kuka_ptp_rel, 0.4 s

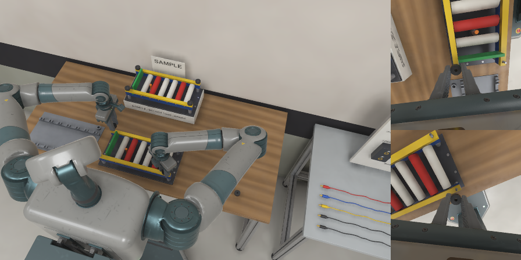R joints 73 24 -102 131 66 -86 -39, 378 -56 926, 0 1 -100, -54 -84 -1, 26. L joints 71 49 -89 113 73 -82 -24, 532 252 932, 0 0 -100, -100 -1 0, 27. Torso joints 829. Base. Camera -144 -332 2235, 50 13 -86, 28 -96 1

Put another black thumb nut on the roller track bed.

R: PTP_REL {A1 0.06, A2 -0.26, A3 0.01, A4 -0.14, A5 0.25, A6 -0.14, A7 -0.01}
R: GRIP(16.5)
L: PTP_REL {A1 -0.22, A2 0.11, A3 -0.01, A4 -0.04, A5 -0.19, A6 0.19, A7 -0.11}
L: GRIP(0.0)
